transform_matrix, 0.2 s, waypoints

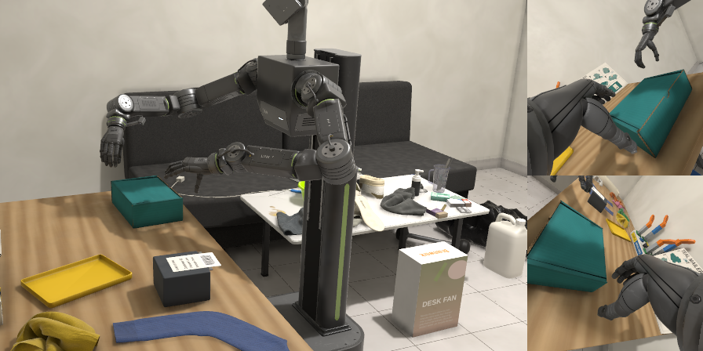R 619 -157 904, 7 11 -99, 43 90 13, 54, tips 13 5 105, 18 71 105, 3 71 105, -10 71 102, -23 72 92. L 480 124 910, 35 -41 -84, -76 40 -51, 81, tips 12 10 104, 18 -88 105, 4 -88 105, -10 -89 102, -23 -87 86. Base. Camera 1012 1788 1499, -41 -86 -31, -91 42 3
right matrix: -0.901 0.427 0.075 0.619 0.433 0.895 0.107 -0.157 -0.021 0.129 -0.991 0.904; gripper: 0.054; thumb: 0.013 0.005 0.105; index: 0.018 0.071 0.105; middle: 0.003 0.071 0.105; ring: -0.010 0.071 0.102; little: -0.023 0.072 0.092
left matrix: -0.546 -0.762 0.347 0.480 -0.819 0.400 -0.411 0.124 0.175 -0.509 -0.843 0.910; gripper: 0.081; thumb: 0.012 0.010 0.104; index: 0.018 -0.088 0.105; middle: 0.004 -0.088 0.105; ring: -0.010 -0.089 0.102; little: -0.023 -0.087 0.086
base: 0.000 0.000 0.000

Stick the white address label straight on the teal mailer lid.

right matrix: -0.954 0.300 0.000 0.601 0.299 0.953 -0.054 -0.131 -0.017 -0.051 -0.999 0.922; gripper: 0.047; thumb: 0.013 0.006 0.105; index: 0.018 0.071 0.104; middle: 0.004 0.071 0.105
left matrix: -0.523 -0.718 0.460 0.473 -0.834 0.318 -0.451 0.195 0.178 -0.619 -0.765 0.912; ring: -0.010 -0.088 0.102; little: -0.024 -0.087 0.086
